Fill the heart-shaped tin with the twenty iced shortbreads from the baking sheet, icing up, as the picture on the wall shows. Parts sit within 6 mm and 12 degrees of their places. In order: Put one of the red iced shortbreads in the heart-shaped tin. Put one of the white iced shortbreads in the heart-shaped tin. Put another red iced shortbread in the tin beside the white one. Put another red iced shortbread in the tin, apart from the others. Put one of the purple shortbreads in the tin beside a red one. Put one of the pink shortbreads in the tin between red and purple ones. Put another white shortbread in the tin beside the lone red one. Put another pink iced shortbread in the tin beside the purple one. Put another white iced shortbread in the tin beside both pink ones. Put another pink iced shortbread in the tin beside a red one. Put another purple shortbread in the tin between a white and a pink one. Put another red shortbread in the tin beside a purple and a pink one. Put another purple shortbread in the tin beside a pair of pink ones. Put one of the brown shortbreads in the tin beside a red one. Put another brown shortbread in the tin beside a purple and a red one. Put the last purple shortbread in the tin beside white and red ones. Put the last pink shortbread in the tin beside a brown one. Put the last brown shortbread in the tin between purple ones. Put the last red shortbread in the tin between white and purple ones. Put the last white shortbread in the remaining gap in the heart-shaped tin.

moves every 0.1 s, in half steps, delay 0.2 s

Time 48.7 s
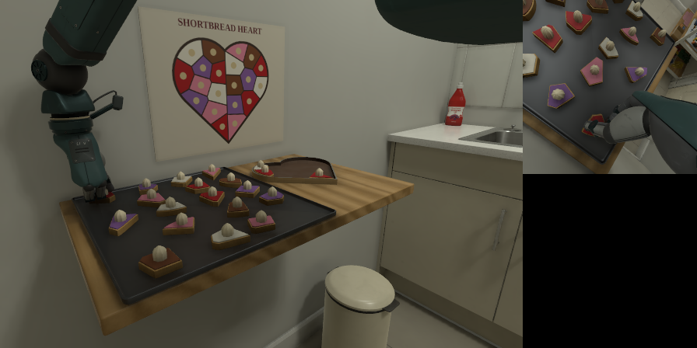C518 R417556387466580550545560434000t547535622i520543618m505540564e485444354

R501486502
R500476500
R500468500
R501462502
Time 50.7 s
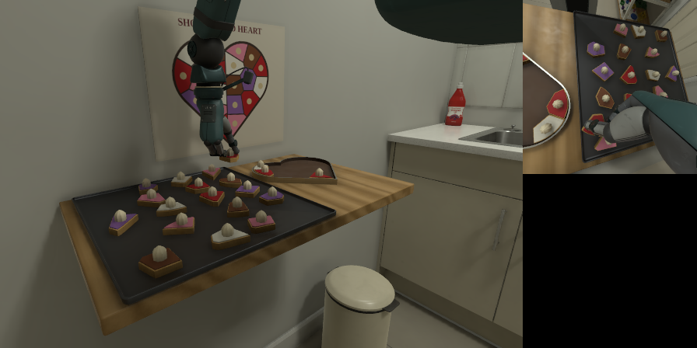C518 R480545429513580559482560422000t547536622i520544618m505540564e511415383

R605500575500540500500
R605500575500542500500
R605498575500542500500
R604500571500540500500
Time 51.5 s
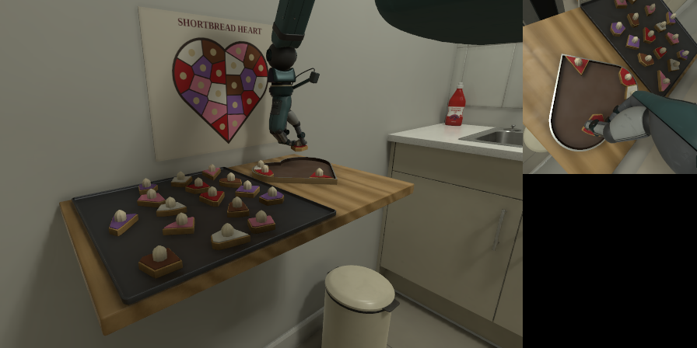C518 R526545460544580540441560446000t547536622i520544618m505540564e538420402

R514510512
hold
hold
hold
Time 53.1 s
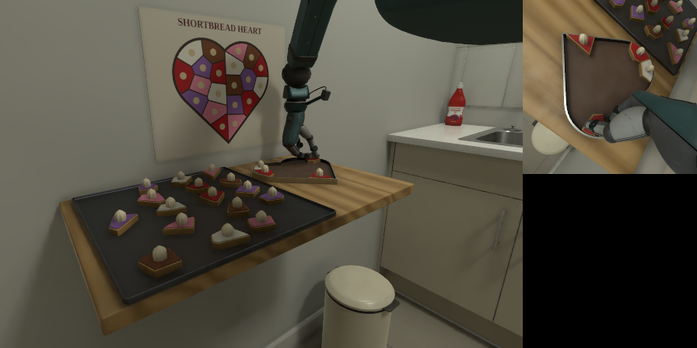C518 R535556466550580534434560455000t547536622i520544618m505540564e543432406

Rt503499499
hold
Rt503499498i500499499
Rt503499499
Rt503498499i500499500
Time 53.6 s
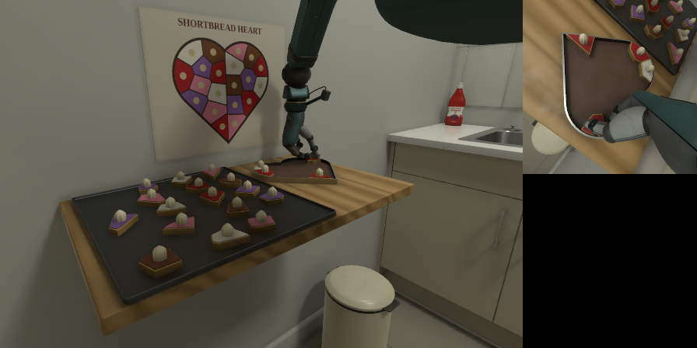C518 R535556466550580534434560455000t550535621i520544618m505540564e543432406

Rt501497500
Rt500498500
Rt500499500
Rt500498500
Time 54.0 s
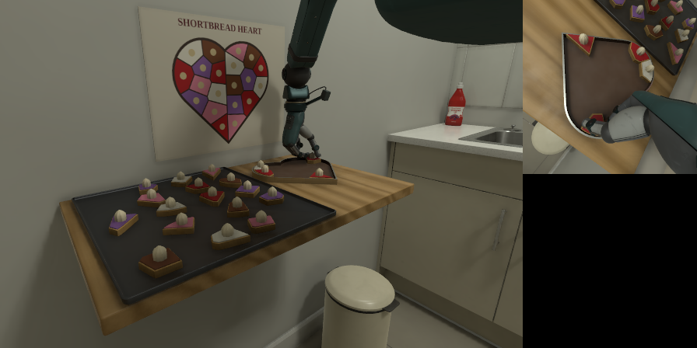C518 R535556466550580534434560455000t553534620i520543618m505540564e543432406

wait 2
R500502500t501498500
Rt505496499
R500498500
R498494501t504498499
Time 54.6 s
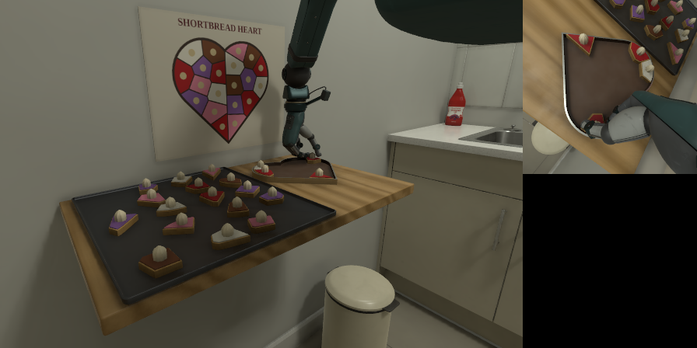C518 R535556466550580534434560455000t553531620i520543618m505540564e543433406

R498486501
R498478501
R500470500
R499468498
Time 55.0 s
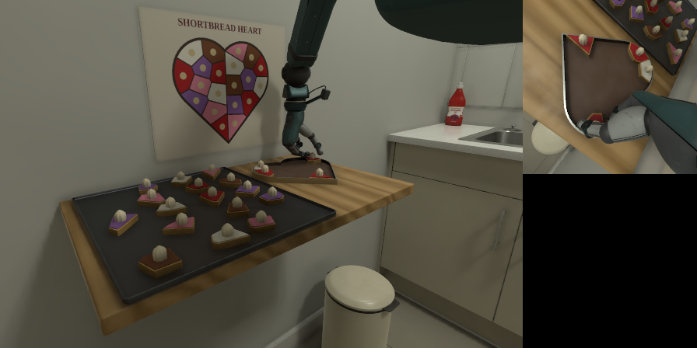C518 R535555466550580534434560455000t558528619i520543618m505540564e543432406

R491474492500502500500
R480482480500504500500
R463488463500506500500
R449492448500508500500
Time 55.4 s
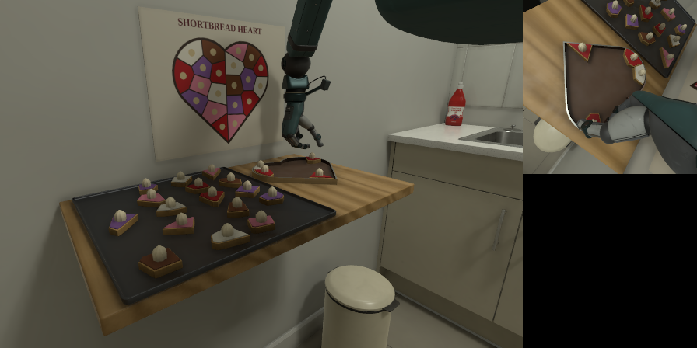C518 R534549466550580534433560456000t558528618i520543618m505540564e542426405

R437496435500510500500
R430500427500510500500
R426500426500510500500
R425500424499512498500
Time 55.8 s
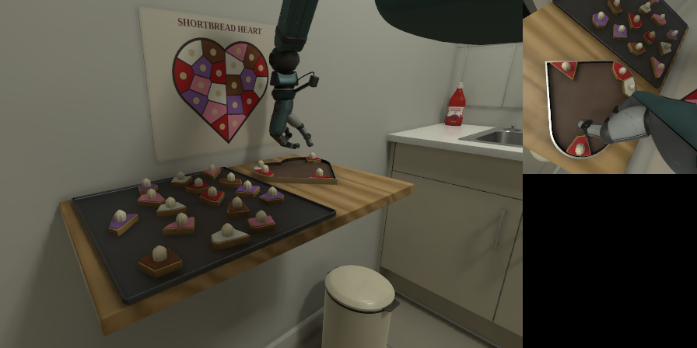C518 R524547455552580531431560460000t558528618i520543618m505540564e536420401

R425500424499512498500
R427500423500512500500
R427500423500510500500
R427500423500510500500
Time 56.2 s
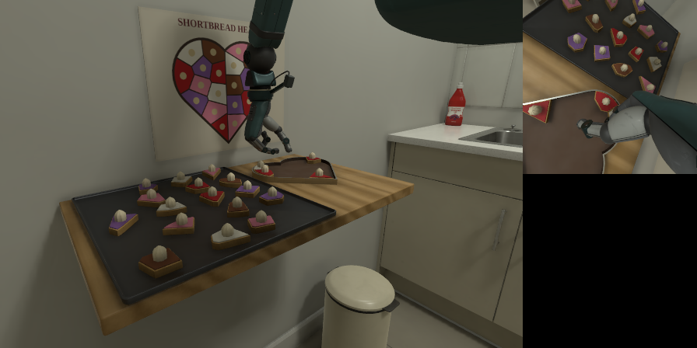C518 R510547441554580527428560465000t558528618i520543618m505540564e525416394

R426500426500512500500
R425500424500512500500
R425500424500512500500
R426500426500512500500
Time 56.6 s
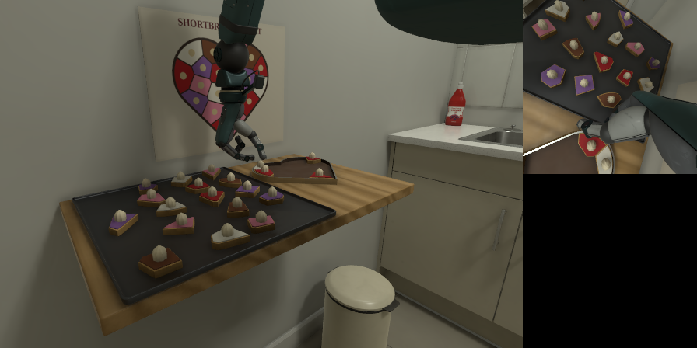C518 R492547422556580522425560472000t558528618i520543618m505540564e514414385

R428500424500512500500
R427500423500510500500
R426500426500510500500
R426500426500512500500
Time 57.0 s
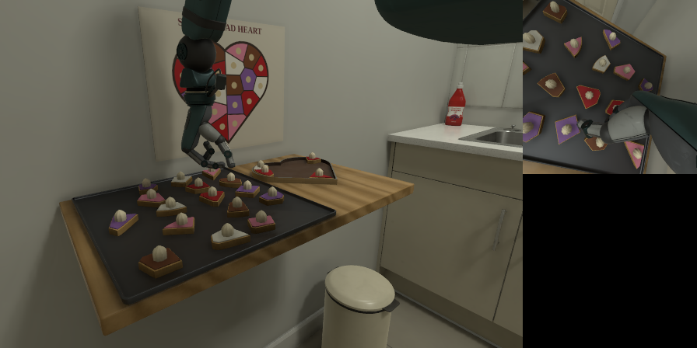C518 R476547405558580516423560478000t558528618i520543618m505540564e505414376

R428500424500512500500
R428500424500512500500
R426500426500512500500
R426500426500510500500
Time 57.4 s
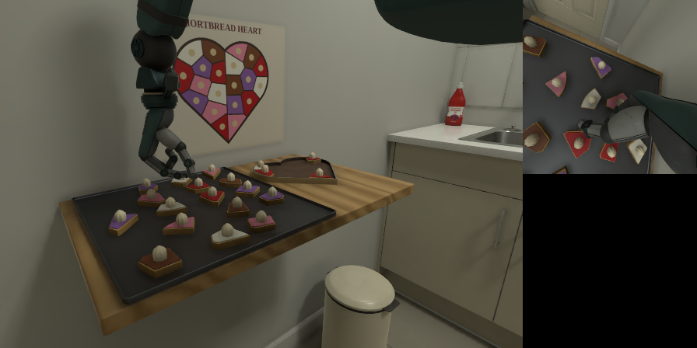C518 R460547388559580512422560484000t558528618i520543618m505540564e496416365

R435502434501510502500
R447506445501508502500
R462514461500506500500
R476518476500504500500
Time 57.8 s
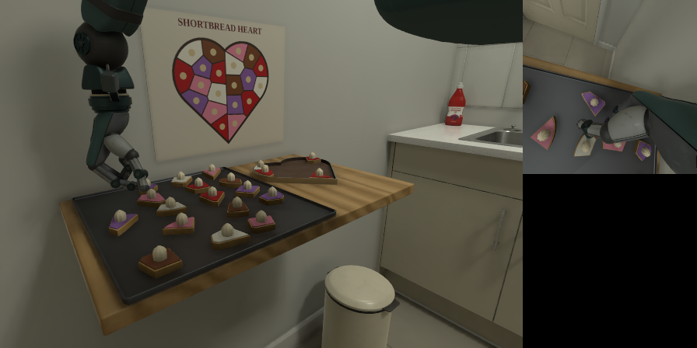C518 R445547373560580507421560491000t558528618i520543618m505540564e490421355

R490514490
hold
R500500500
hold
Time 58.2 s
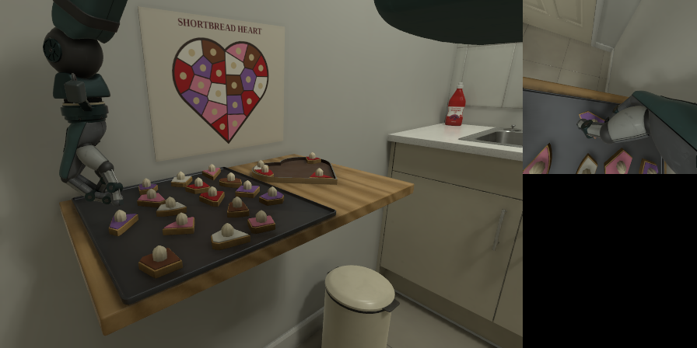C518 R439550367560580505421561493000t558528618i520543618m505540564e487426351

Rt501483499
Rt499498500
Rt497513501
Rt497518501
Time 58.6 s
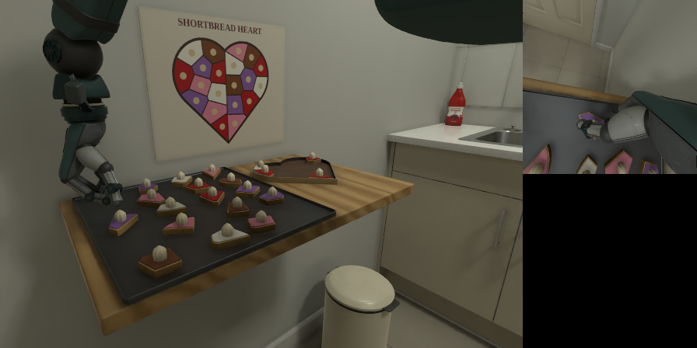C518 R439550367560580505420560493000t558527618i520543618m505540564e487426351

Rt498512500
Rt499504500
hold
hold
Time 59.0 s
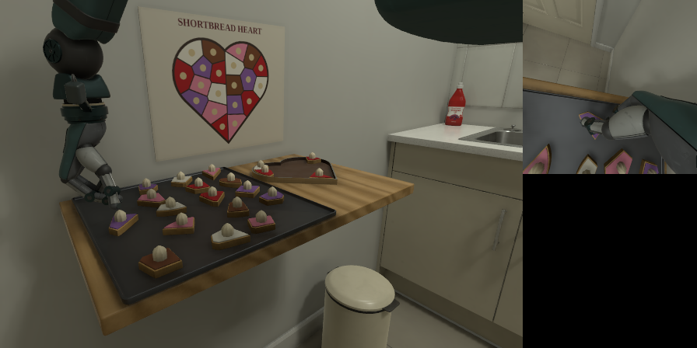C518 R439550367560580505420560493000t556536619i520543618m505540564e487426351

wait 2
R501508502t500498500
R502516503
R501522502
R500524500t500498500
R500520500t500499500
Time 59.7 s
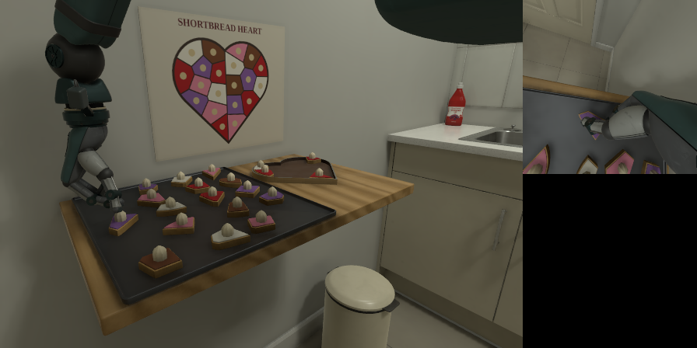C518 R439553367560580505421560493000t555535619i520543618m505540564e487427351

R500514500
hold
hold
hold
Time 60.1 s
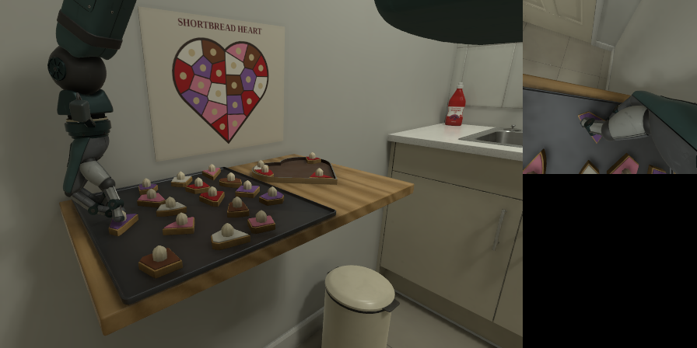C518 R439557367560580505421560493000t555534619i520543618m505540564e486431352

Rt496498501
hold
Rt496501501
Rt496503501
Rt496503501
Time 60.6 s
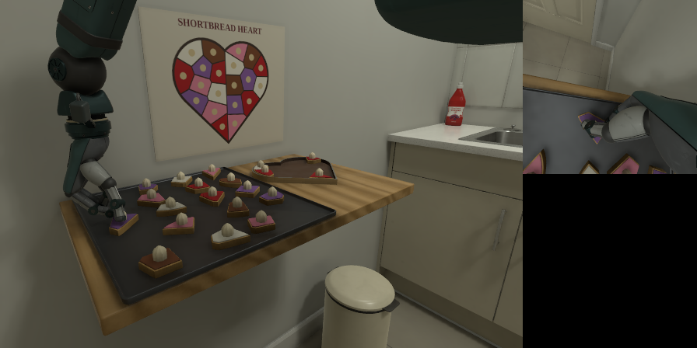C518 R439557367560580505420560493000t552532620i520543618m505540564e486431352

Rt496503501
Rt496503501
hold
hold
hold
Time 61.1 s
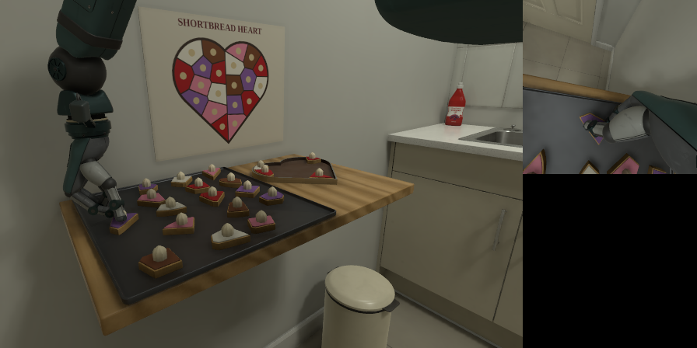C518 R439556367560580505421560493000t548535622i520543618m505540564e486431352

Rt497501501
Rt497500501
R501498502t497499501
R501494502
R500486500
R502478499
R502468499
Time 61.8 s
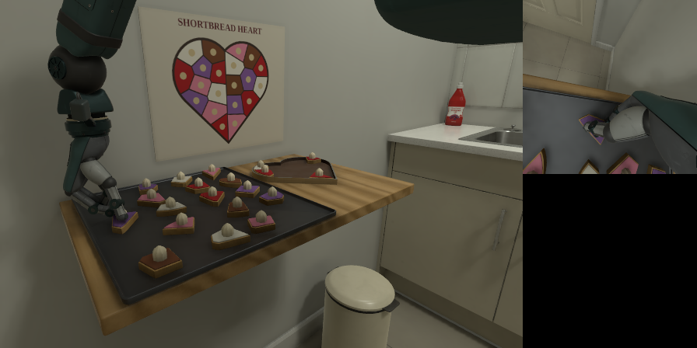C518 R439556367560580505420560493000t547533623i520543618m505540564e486430352

R501462502500502500500
R513464510500508500500
R529470523500516500500
R552480541500528500500
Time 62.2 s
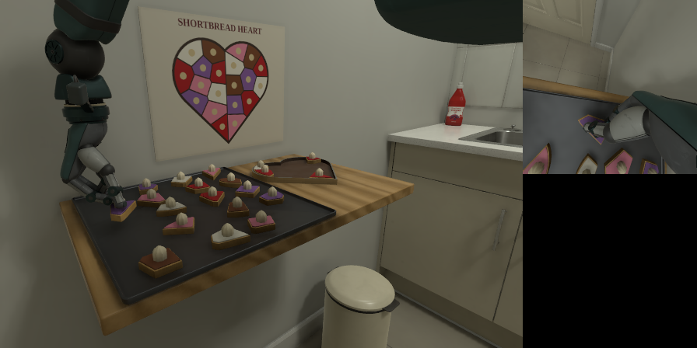C518 R439551367560580505420560493000t547533623i520543618m505540564e487425351

R573488557500540500500
R591494571499550498500
R606498580499556498500
R610500582500560500500
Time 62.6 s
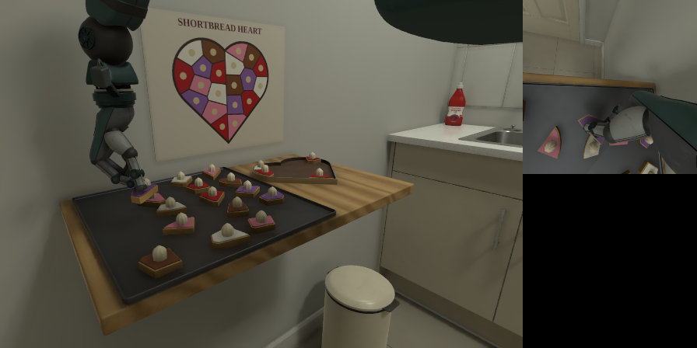C518 R450545374559580493420560510000t547533623i520543618m505540564e492416357

R610500582500560500500
R611500583500560500500
R611500583500558500500
R611500580499558498500
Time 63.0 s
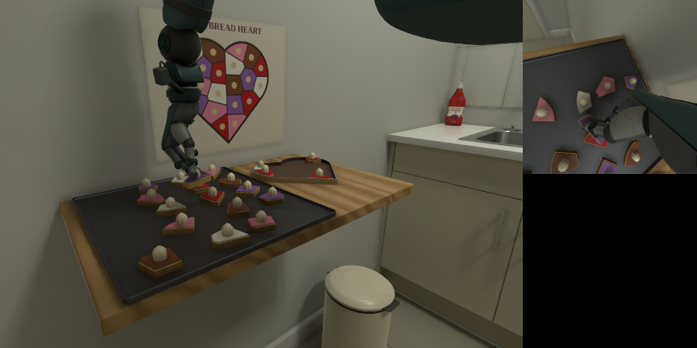C518 R472545391551580468432560542000t547533623i520543618m505540564e504410371

R611500580500558500500
R611500580500560500500
R610500579500558500500
R600504572500552500500
